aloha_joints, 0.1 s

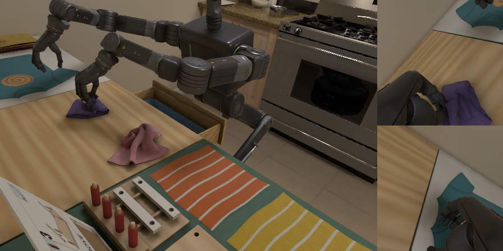R joints 108 53 -76 83 -109 88 -137, 619 -353 266, -15 4 -99, 95 -26 -16, 45, tips 15 17 124, 21 77 125, 4 77 125, -13 77 122, -28 79 109. L joints 107 2 -86 78 60 -76 62, 590 -125 218, 2 0 -100, -95 31 -2, 2, tips 17 -36 125, 21 -54 126, 8 -52 127, -13 -47 122, -28 -49 109. Torso joints 144. Base. Camera 1031 781 739, -62 -57 -54, -71 70 9
[1.870, 0.031, -1.496, 1.368, 1.050, -1.319, 1.073, 0.02, 0.017, -0.036, 0.125, 0.021, -0.054, 0.126, 0.008, -0.052, 0.127, -0.013, -0.047, 0.122, -0.028, -0.049, 0.109, 1.887, 0.932, -1.331, 1.454, -1.896, 1.532, -2.394, 0.47, 0.015, 0.017, 0.124, 0.021, 0.077, 0.125, 0.004, 0.077, 0.125, -0.013, 0.077, 0.122, -0.028, 0.079, 0.109, 0.144, 0.000, 0.000, 0.000]

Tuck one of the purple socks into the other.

[1.840, 0.013, -1.499, 1.288, 1.053, -1.263, 0.996, 0.00, 0.020, -0.072, 0.107, 0.019, -0.032, 0.116, 0.005, -0.040, 0.120, -0.013, -0.047, 0.122, -0.028, -0.049, 0.109, 1.876, 0.975, -1.327, 1.475, -1.902, 1.510, -2.415, 0.47, 0.015, 0.016, 0.124, 0.021, 0.077, 0.125, 0.004, 0.077, 0.125, -0.013, 0.077, 0.122, -0.028, 0.079, 0.109, 0.144, 0.000, 0.000, 0.000]
